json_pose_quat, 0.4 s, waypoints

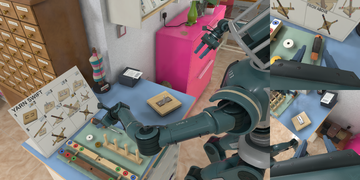R 401 -247 238, 38 52 -77, 81 -59 0, 55. L 623 391 54, 67 16 -72, 24 -97 1, 60. Base. Camera -50 834 909, 52 -57 -64, -77 -64 -6
{"right": {"position": [0.401, -0.247, 0.238], "rotation": [0.155, -0.838, -0.426, -0.305], "gripper": 0.055}, "left": {"position": [0.623, 0.391, 0.054], "rotation": [0.042, -0.921, -0.113, -0.371], "gripper": 0.060}, "base": [0.000, 0.000, 0.000]}

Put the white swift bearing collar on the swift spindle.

{"left": {"position": [0.615, 0.439, 0.088], "rotation": [0.079, -0.913, -0.227, -0.329]}}
